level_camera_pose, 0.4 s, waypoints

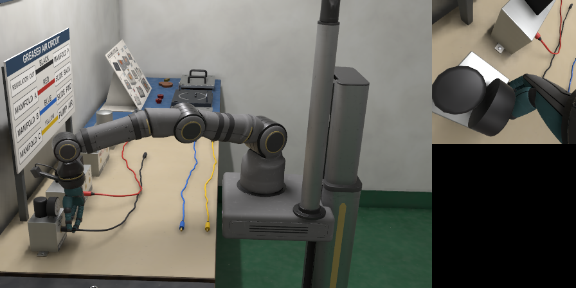R -358 688 1185, -6 83 -56, 22 56 80, 5, tips 9 30 104, 25 47 106, 7 49 106. Base. Camera 1558, 1 35 93, 100 -3 0
R411672546494583444522556580005t500500500i500500500m500500500 B500500500

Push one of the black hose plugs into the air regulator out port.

R411672546492582444521557580000t507527487i492484493m497483491
